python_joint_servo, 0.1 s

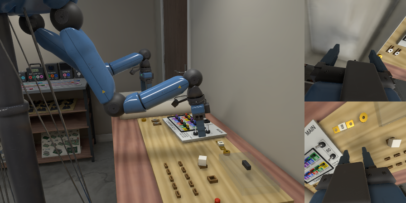R joints 40 18 96 -1 -104 8, 452 -533 90, 12 -12 -99, -75 -66 -1, 42. L joints -20 39 69 0 -108 0, 616 20 134, 0 0 -100, -34 -94 0, 94. Torso joints 738. Base. Camera -293 -1116 497, 62 74 -28, 76 -65 -4
right.servo_j([0.698, 0.309, 1.671, -0.018, -1.815, 0.141])
right.gripper.move(0.042)
left.servo_j([-0.351, 0.681, 1.208, -0.003, -1.889, 0.005])
left.gripper.move(0.094)
torso.move(0.738)
base.move(0.000, 0.000, 0.000)

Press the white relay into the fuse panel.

right.servo_j([0.801, 0.288, 1.694, -0.024, -1.811, 0.105])
